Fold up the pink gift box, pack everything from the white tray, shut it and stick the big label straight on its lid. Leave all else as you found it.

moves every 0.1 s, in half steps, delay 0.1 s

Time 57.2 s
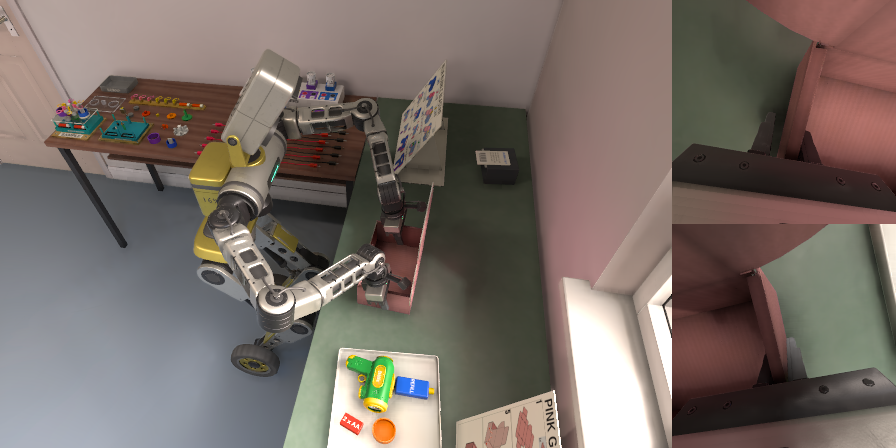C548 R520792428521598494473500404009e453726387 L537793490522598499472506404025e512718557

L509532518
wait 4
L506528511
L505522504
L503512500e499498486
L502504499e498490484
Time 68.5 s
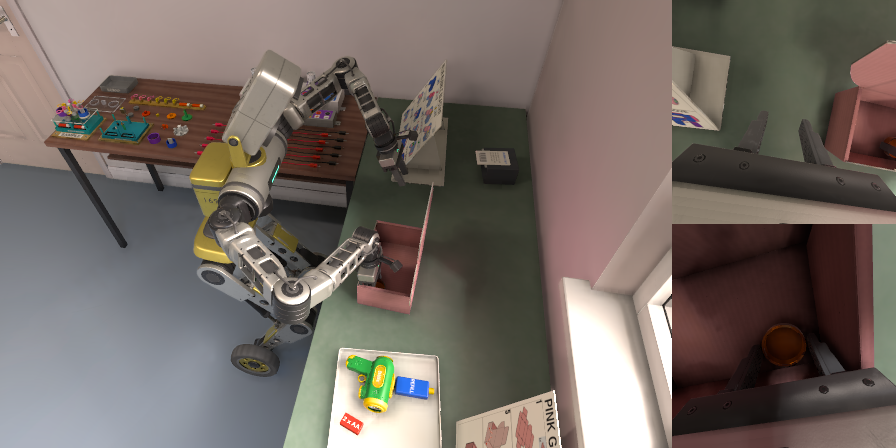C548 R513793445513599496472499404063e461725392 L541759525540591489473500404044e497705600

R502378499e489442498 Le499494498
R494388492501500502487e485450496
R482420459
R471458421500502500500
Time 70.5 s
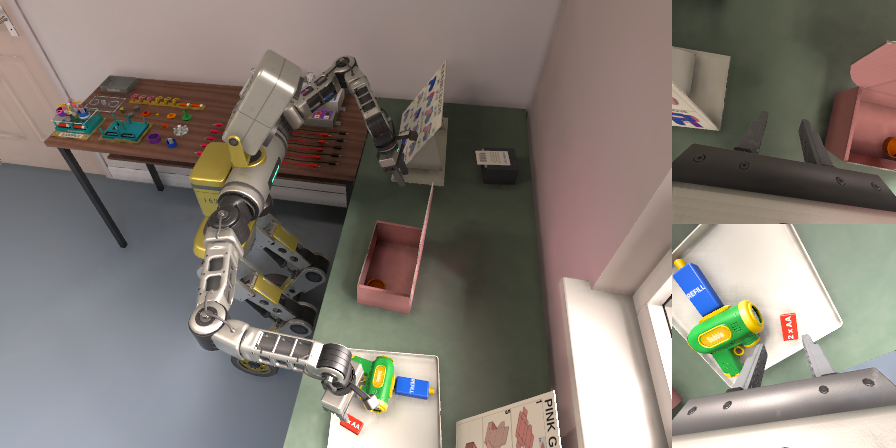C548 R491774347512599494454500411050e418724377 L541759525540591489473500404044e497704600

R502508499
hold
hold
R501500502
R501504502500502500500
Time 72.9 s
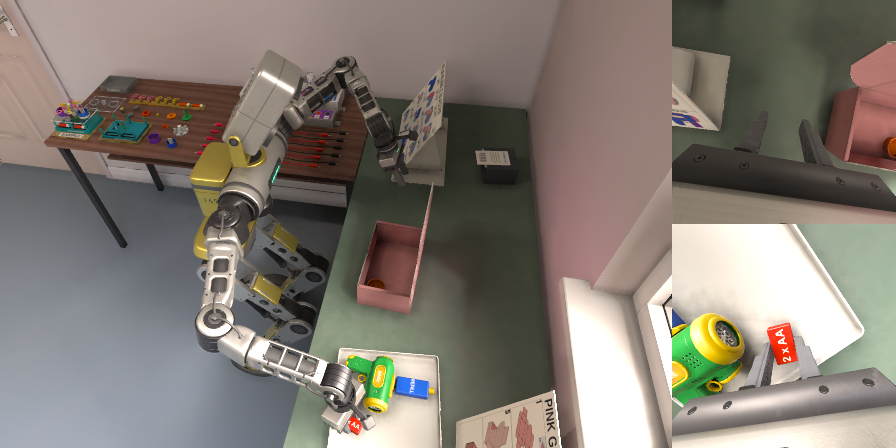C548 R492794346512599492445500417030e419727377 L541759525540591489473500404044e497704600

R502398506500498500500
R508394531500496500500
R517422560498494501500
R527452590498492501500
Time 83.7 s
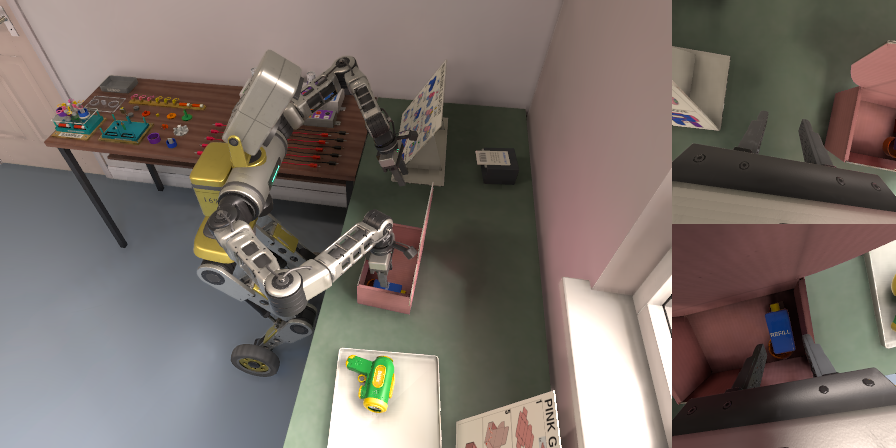C548 R519768437514599496473500404058e458715391 L541759525540591489473500404044e497704600

R464500405496436505515
R466504403496428508500
R472504406496426508500
R477506402495426506500
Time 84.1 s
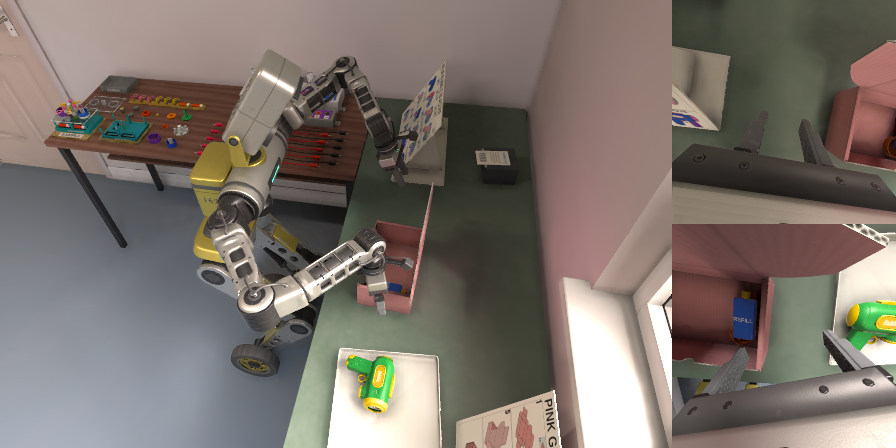C548 R512766417511599500515498401104e444717383 L541759525540591489473500404044e497704600

R482508392495426506500
R485510379495428506500e468502491
R490512373495428506500
R496512371496428505500
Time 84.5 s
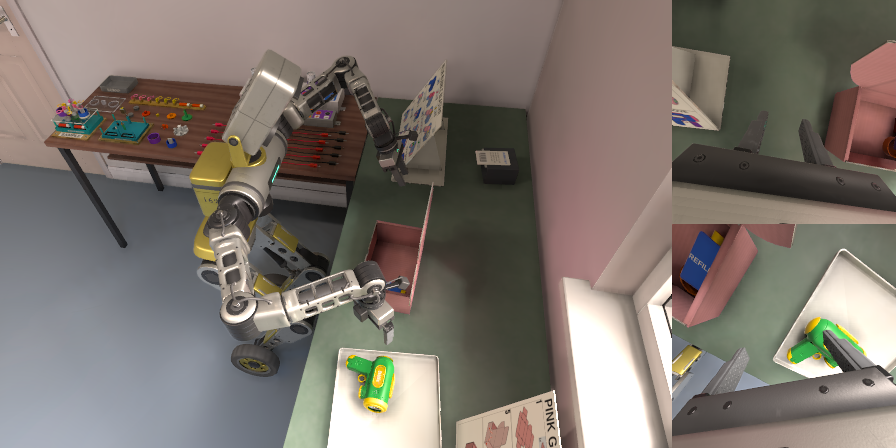C548 R508768394505600501564498423104e435720380 L541759525540591489473500404044e497704600

R499514371496430505500
R499514378495434506500
R501514424495458504500
R501516474498484501500
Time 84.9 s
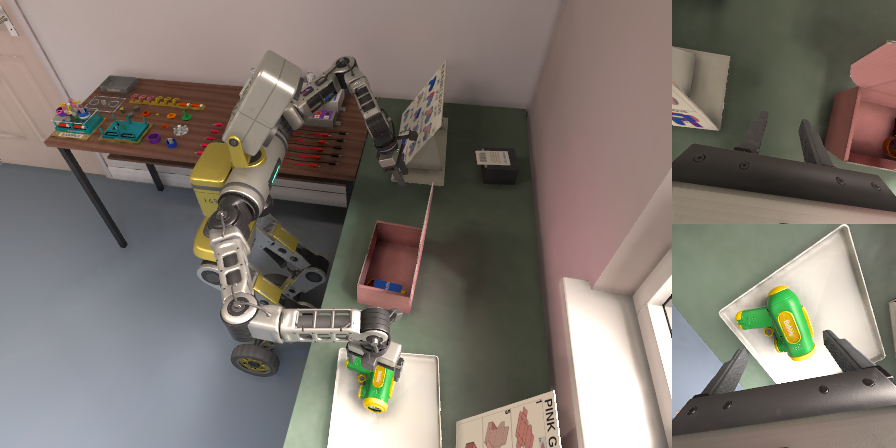C548 R507770367501600501593500463104e436721380 L541759525540591489473500404044e497704600

hold
hold
hold
hold
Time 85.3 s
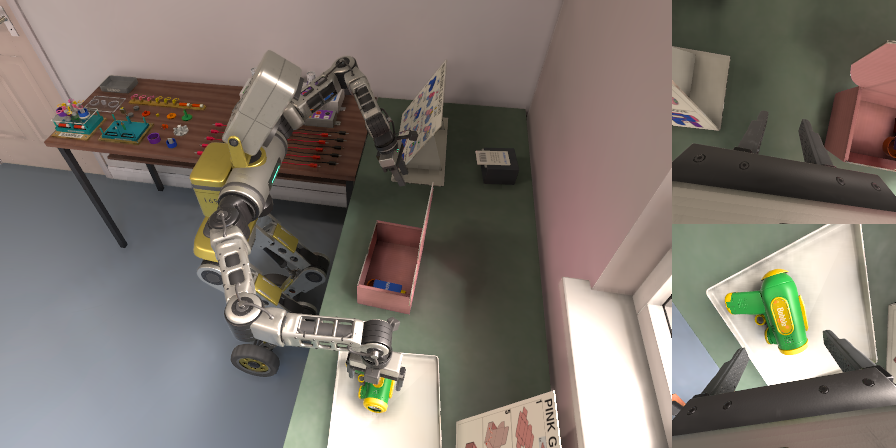C548 R507772364500600501595500470104e437722380 L541759525540591489473500404044e497704600

R504530499498498501500
R506562498498496501500
R504578499e501518502
R502570499e498514501
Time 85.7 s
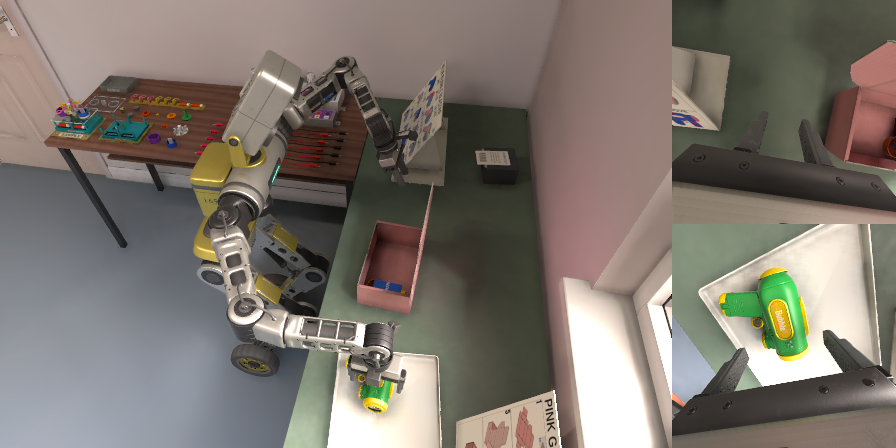C548 R508779364499600500596500471104e438724380 L541759525540591489473500404044e497704600

R500550500
R500530500500500500460
R500512500499500498460
R500502500499500498460
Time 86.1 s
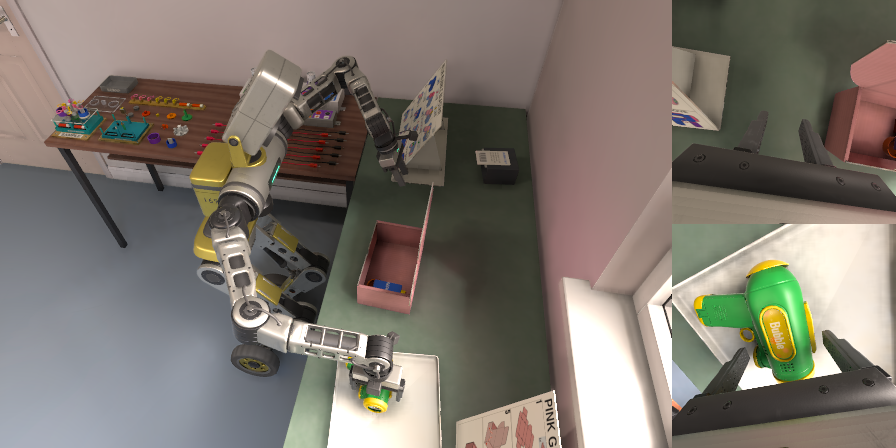C548 R508790364499600500596500472087e439726380 L541759525540591489473501404044e497704600

R500502500500500500490
R500502500500500500490
R500502500499500498490
hold
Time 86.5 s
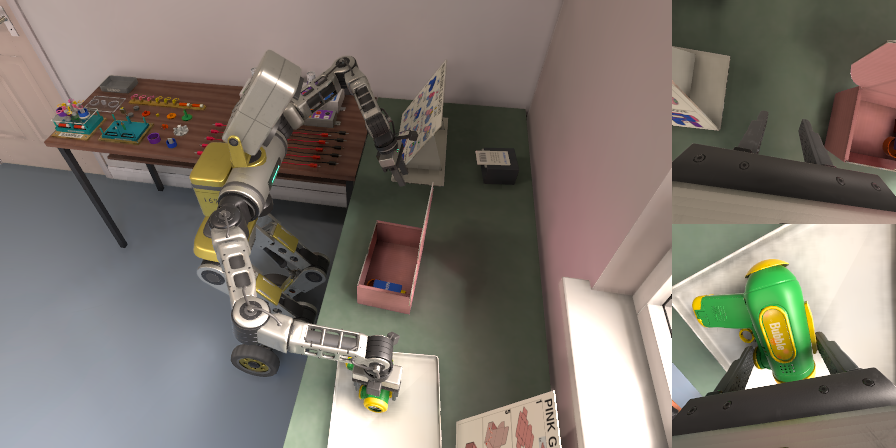C548 R508790364500600500596500472082e439726380 L541759525540591489473500404044e497704600

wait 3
R500452500
R500406503
R500394523500504497500
R500416547500506497500
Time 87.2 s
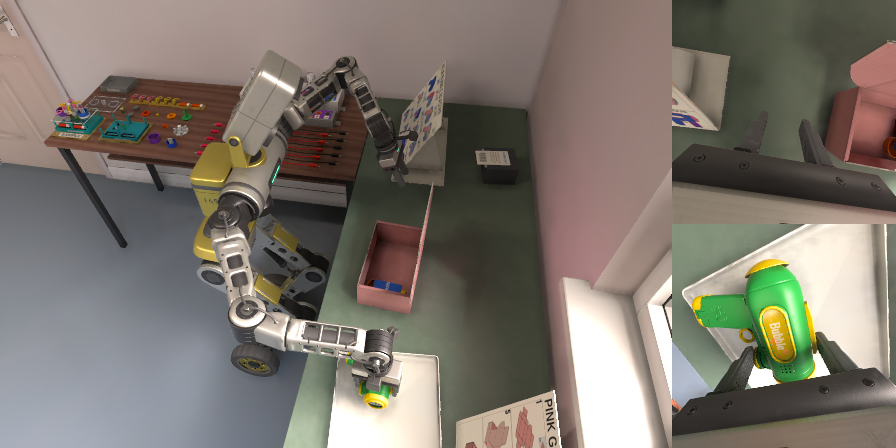C548 R508780364501600499596499472082e438724380 L541759525540591489473501404044e497704600

R500444577500510497500
R499466603499514496500e486484498
R500476614500516493500
R503478618500516493500
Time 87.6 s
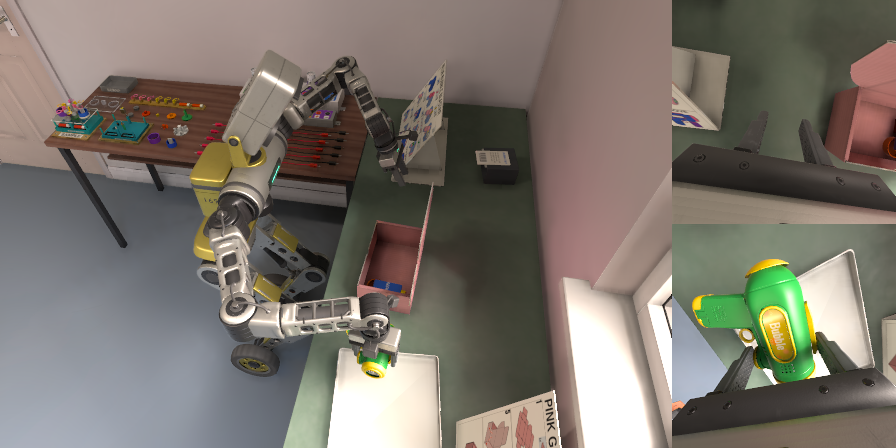C548 R508767379503600498594496465082e434720379 L541759525540591489473501404044e497704600

R507482617502516493500
R513486618501514494500
R522492616501510494500e548486517
R530496615e566478528
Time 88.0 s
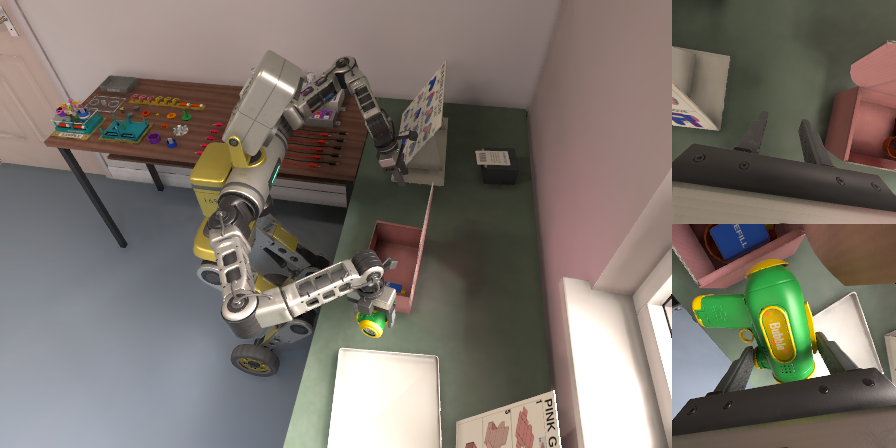C548 R509763404508600497589491454082e438718381 L541759525540591489473501404044e497704600

R538500611502504499500
R544502612502504499500
R544502612500504497500
R544502612500504497500
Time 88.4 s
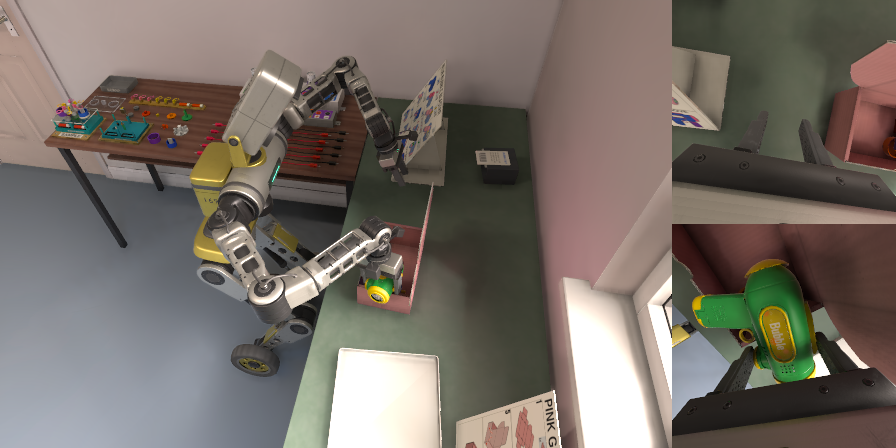C548 R517763428510599497587490451082e453715388 L541759525540591489473501404044e497704599

R542502611500504497500e577488567
R540506605500504497500e570488570
R531526579e549502553
R517550547e531518532
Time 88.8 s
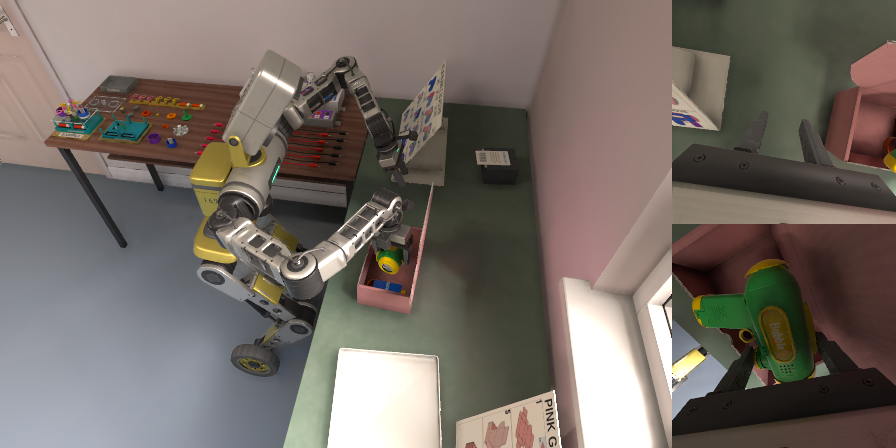C548 R526764452511599496585488449082e470712402 L541759525540591489473501404044e497704599

R509570518
R504580505
R500584500
R499580498
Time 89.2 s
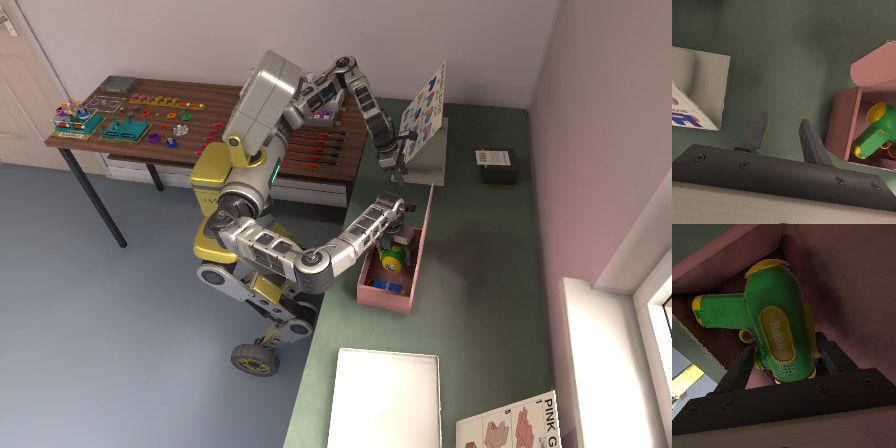C548 R529777458512599496585488448082e474718406 L541759525540591489473501404044e497704600

R499558498
R500532500
R500516500
R500508497497502500510
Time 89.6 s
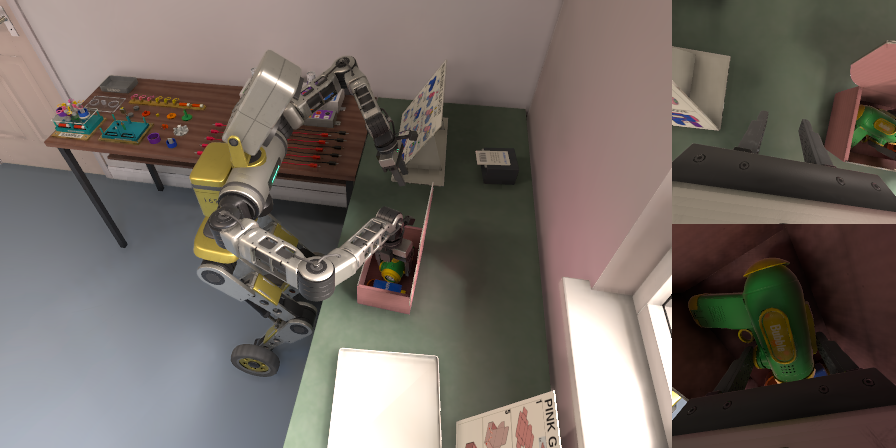C548 R528790458511599498585489448082e475725406 L541758525540591489473501404044e497704600

hold
hold
hold
hold
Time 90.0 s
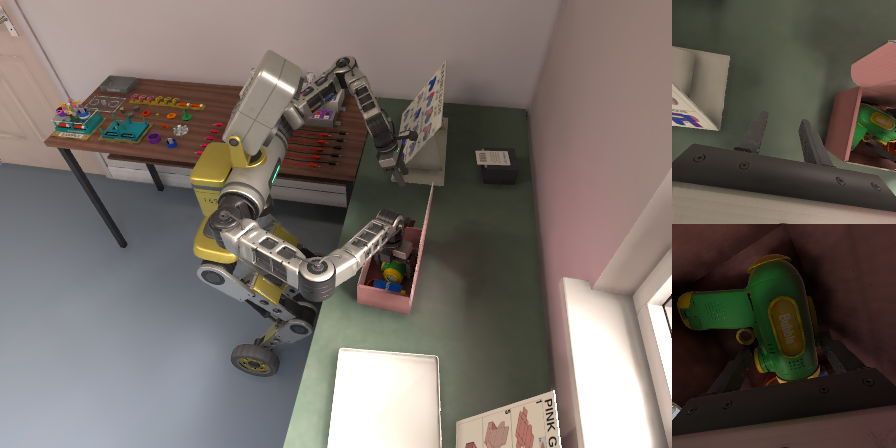C548 R528791458511599497585489448092e475725406 L541759525540591489473500404044e497704600

R500500500
hold
hold
R500446500e495466496 L512492489497522500500
R499394498500500500460 L522484479496544498500
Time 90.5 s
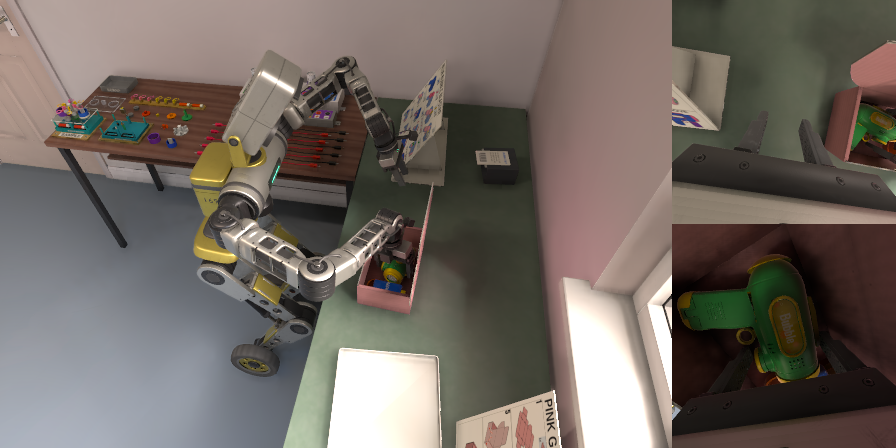C548 R528790458511599496585489448092e475725407 L541758524540591488471500404044e497704600

R496374488503500498460 L526482478495552496500
R489392471509500498465 L525482476495554496500
R476414438515502496500 L524482475493554498500
R466434411521504494500e414490422 L524480475493552498500
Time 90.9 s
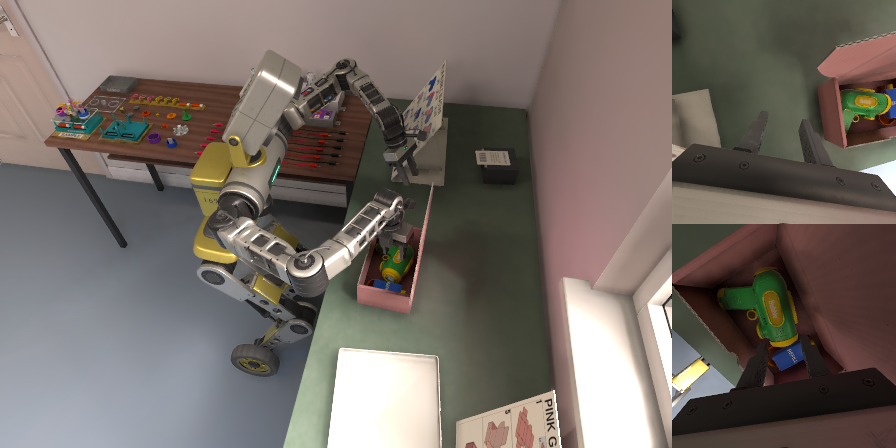C548 R527765454513599501584489447044e471715403 L546755519534589470437498422044e497707601

R462444396525506494500 L525482476495552496500
R462444396526506495500 L523482478495554496500
R464444397526504495500 L522482479495554496500
R467444395525502494500 L522482479495554496500
